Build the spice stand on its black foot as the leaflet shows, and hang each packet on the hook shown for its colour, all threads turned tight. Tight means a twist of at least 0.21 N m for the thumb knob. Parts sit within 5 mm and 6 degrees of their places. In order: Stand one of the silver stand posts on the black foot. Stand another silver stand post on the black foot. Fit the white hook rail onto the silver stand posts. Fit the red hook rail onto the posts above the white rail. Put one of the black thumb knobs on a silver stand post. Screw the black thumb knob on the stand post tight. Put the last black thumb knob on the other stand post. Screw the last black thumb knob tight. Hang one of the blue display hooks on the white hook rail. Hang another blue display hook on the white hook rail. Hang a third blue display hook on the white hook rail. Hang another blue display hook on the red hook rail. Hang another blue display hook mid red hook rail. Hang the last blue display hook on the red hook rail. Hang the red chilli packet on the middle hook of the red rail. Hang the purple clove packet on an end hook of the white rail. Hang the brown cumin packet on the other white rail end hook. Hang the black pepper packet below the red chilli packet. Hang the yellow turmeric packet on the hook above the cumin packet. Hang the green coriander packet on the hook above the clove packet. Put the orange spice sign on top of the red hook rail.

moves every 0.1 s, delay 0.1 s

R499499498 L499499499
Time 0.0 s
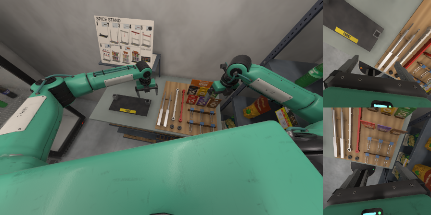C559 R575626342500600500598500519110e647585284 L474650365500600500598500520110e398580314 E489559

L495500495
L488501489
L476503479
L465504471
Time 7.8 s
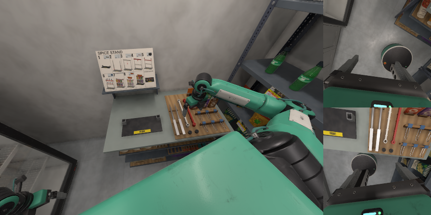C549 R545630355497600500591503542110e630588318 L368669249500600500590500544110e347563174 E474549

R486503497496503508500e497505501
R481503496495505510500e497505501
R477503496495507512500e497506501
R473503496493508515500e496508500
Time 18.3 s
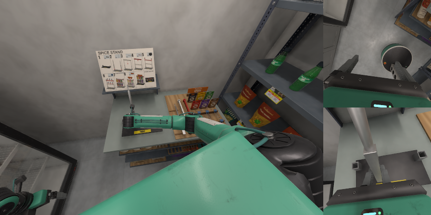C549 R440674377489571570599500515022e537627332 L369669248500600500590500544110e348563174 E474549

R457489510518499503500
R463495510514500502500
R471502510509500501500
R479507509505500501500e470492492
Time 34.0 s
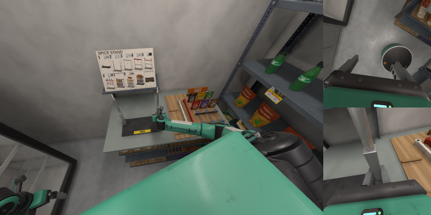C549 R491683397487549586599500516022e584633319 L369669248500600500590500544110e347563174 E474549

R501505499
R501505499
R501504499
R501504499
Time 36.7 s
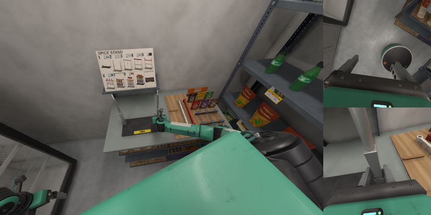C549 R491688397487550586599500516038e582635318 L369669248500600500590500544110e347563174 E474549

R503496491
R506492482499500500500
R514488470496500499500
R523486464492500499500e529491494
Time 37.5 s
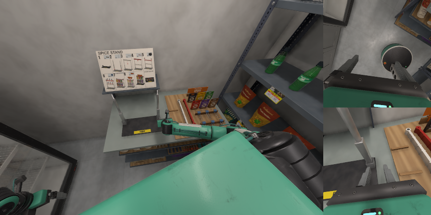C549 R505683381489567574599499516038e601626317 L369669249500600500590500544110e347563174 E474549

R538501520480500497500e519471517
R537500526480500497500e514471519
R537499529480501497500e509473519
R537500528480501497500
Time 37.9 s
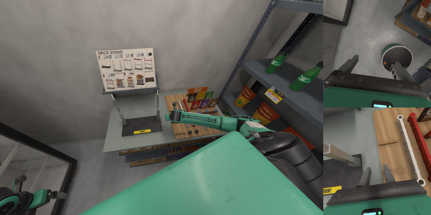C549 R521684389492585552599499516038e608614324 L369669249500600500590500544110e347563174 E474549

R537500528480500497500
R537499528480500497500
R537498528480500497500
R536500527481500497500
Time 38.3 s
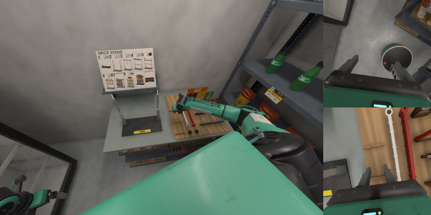C549 R536684402497597526599499515038e607607330 L368669248500600500590500544110e347563174 E474549

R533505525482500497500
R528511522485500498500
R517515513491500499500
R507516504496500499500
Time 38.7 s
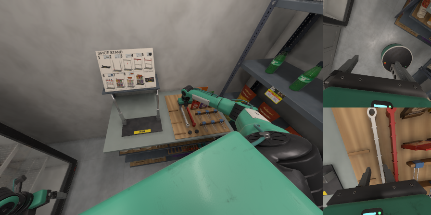C549 R548687411500600503599500516038e600607335 L369669248500600500590500544110e347563174 E474549

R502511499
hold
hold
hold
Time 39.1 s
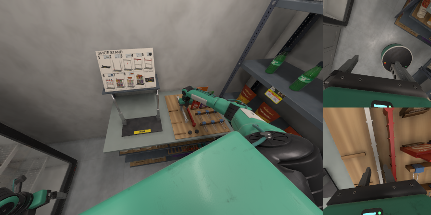C549 R549691412501600500599499516038e596609336 L369669248500600500590500544110e347563174 E474549

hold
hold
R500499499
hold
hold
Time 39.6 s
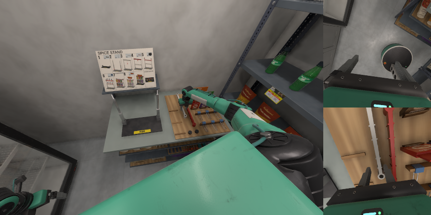C549 R549691412501600500599499516038e596609336 L369669248500600500590500544110e347563174 E474549

R500499500
R500499506
R499499515
R498498528
R497498538501500500500
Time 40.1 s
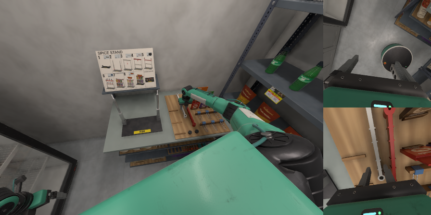C549 R549691416501600500599499516038e590609339 L368669248500600500590500544110e347563174 E474549

R496498542
R497498541
R498497532501500500500
R499497520
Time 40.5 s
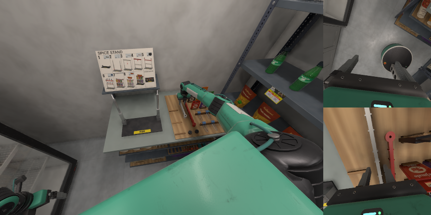C549 R548691431501600500599500516038e574606346 L369669248500600499590500544110e347563173 E474549

R500498509
R501498502
hold
hold
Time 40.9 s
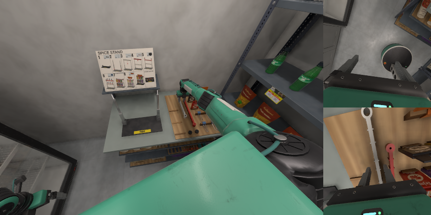C549 R547691437501600500599499516038e562602351 L369669248500600500590500544110e347563173 E474549

hold
hold
R500498497
hold
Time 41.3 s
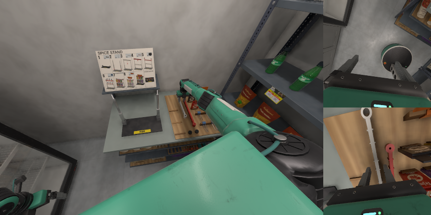C549 R547691437501600500599499516038e563603350 L369669248500600499590500544110e347563173 E474549

hold
hold
hold
hold
R501506498
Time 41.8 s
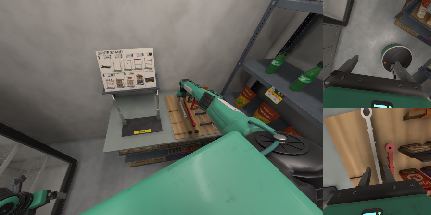C549 R547691437501600500599499516038e563603350 L369669248500600500590500544110e347563173 E474549

R501514498
R500512497e454488507
R500504496e471492506
hold
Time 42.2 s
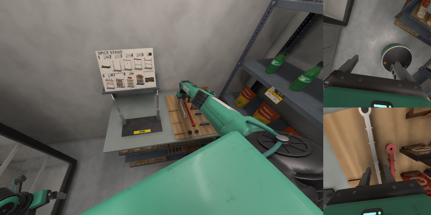C549 R547696436500600500599500516038e550600352 L369669248500600499590500544110e347563173 E474549

R502498497
hold
hold
hold
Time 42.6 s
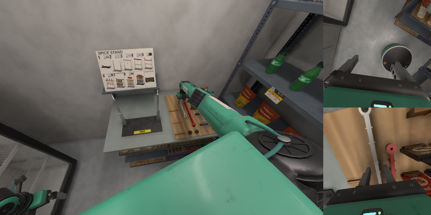C549 R547696436501600500599499516038e550599352 L369669248500600500590500544110e347563173 E474549

hold
hold
Re493497501
R501497496
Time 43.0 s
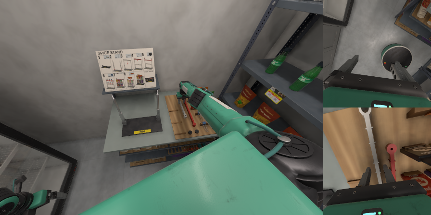C549 R547696436501600500599499516038e549599352 L369669248500600500590500544110e347563173 E474549

hold
R501498497500501500500
hold
hold
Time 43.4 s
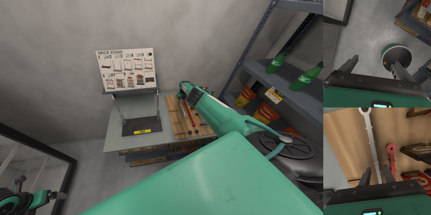C549 R547695436501600500599499515038e548598353 L369669248500600500590500544110e347563173 E474549

L501500499
Re501503500 L501501499
hold
hold
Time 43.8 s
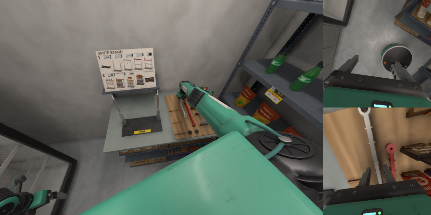C549 R547695436501600500599499515038e548598353 L369670248500600500590500544110e347563174 E474549

hold
hold
R501500497e502503500 L501501499e499504502
R501506497e502509500 L501507499e499510502
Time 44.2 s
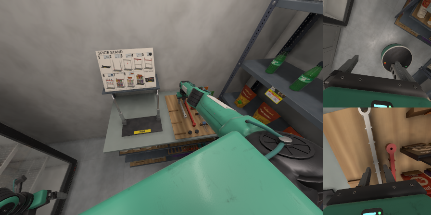C549 R547695436501600500599499515038e548598353 L369670248500600500590500544110e347563173 E474549

R501514497e503517500 L500515499e499517502
R501518497e501521500 L500519500e499521502
R501516498e499519500 L501516500e499519501
R501508498e499511500 L502509499e499512501
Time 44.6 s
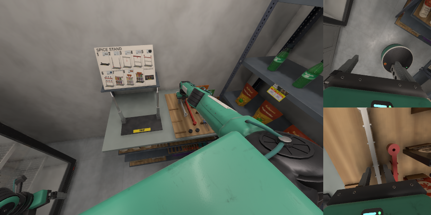C549 R547695436501600500599499515038e548598353 L368670248500600500590500544110e347562174 E474549

Re501504500 L501502499
hold
hold
hold
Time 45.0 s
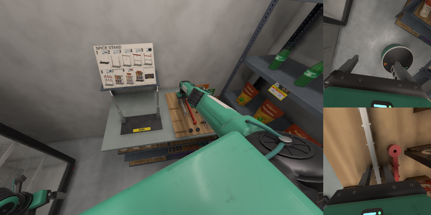C549 R547695436501600500599499515038e548598353 L369669248500600500590500544110e347563173 E474549

R501498497500500500462
hold
hold
hold
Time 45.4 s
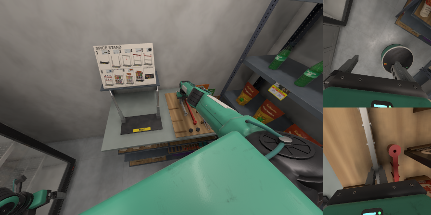C549 R547695436501600500599499515011e548598353 L369669248500600500590500544110e347563173 E474549

hold
hold
R500494498e532512495 L501499499
R500489495e554518492
R504486492e549515491
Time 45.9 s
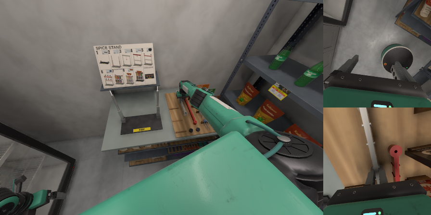C549 R547693436502600500599498515011e560602351 L369670248500600499590500544110e348563173 E474549

R503477493500499501500
R501468493
R500468494
R500477494
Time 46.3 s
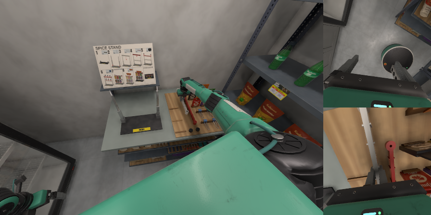C549 R547683434501600500599499516011e575603348 L369669248500600500590500544110e347563173 E474549

R501487497
hold
hold
hold
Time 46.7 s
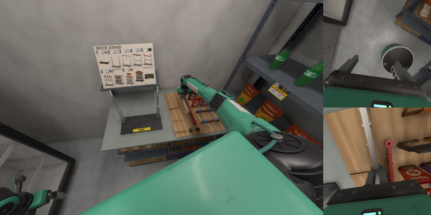C549 R548680434501600500599499516011e577603348 L369669248500600499590500544110e347563173 E474549

hold
R500498498
R500495498
R501486499
R500474497500499500500
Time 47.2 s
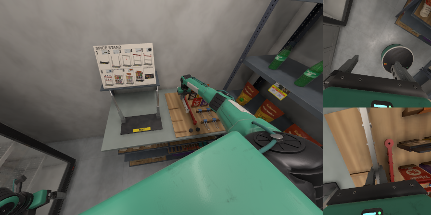C549 R547679434501600500599499516011e577602348 L369669248500600500590500544110e347563173 E474549

R499461493500497500500
R497453486499493500500
R494450477499488500500e529485496
R491452469499484500500
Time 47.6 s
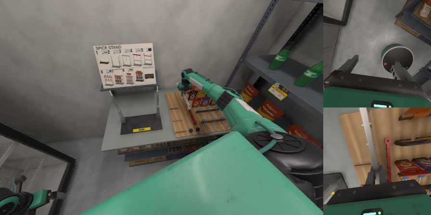C549 R546660429501600500597499525011e589597346 L369669248500600499590500544110e347563173 E474549

R490453466500482500500
R489453466499482501500
R489452466499482501500
R489452466499481500500
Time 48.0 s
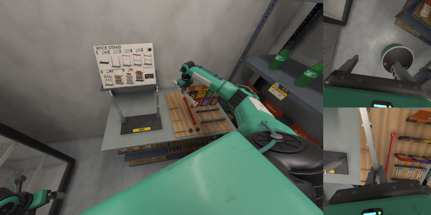C549 R542643417501600500589499546011e598593344 L369669248500600500590500544110e347563173 E474549

R489453466499481500500
R489453466499481500500
R490453466499481500500
R489453466499481500500e507481502
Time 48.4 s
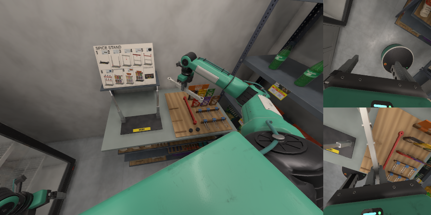C549 R537622402501600500571499570011e606586342 L369669248500600499590500544110e347563174 E474549

R488453467499481501500e508471504
R484456470499481501500e504466507
R479461475499480500500e497468510
R472468481500480500500e487472514
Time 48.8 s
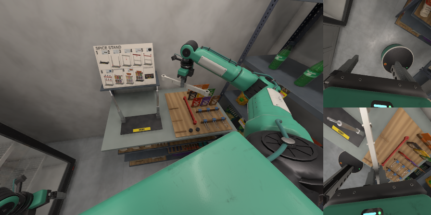C549 R531606392501600500553500585011e608577343 L368669248500600499590500544110e347563174 E474549

R466475488500480500500e479475517
R460482495499480501500e472479519
R455490502499481501500e462489521
R450496508500481501500e457490521
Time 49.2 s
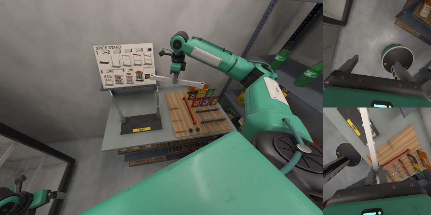C549 R514596388500600499523501597011e597565352 L369669248500600500590500544110e347563174 E474549

R448502512501481500500e453489520
R447504515501482500500e449493518
R447505515500483501500e447500515
R451506513500485501500e451501511
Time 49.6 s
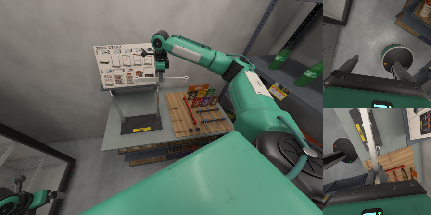C549 R494598393501600500499500600011e582562358 L369669248500600499590500544110e347563174 E474549

R459509509501489501500
R468510505501494501500
R477511502
R485509500
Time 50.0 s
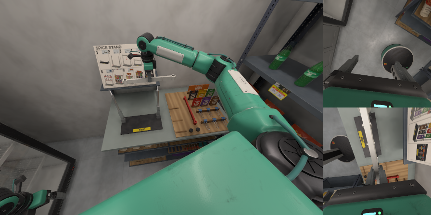C549 R478602397500600500485500599011e565563361 L369669248500600500590500544110e348563173 E474549

R494504500500500500500
hold
R502499499
hold
